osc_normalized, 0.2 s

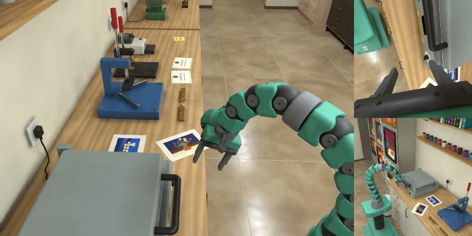R 228 289 200, 0 33 -94, 0 94 33, 74. Camera -496 352 863, 82 4 -57, 5 -100 0

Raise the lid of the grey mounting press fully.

[-0.238, 0.113, -0.044, 0.198, -0.011, -0.001, -0.15]
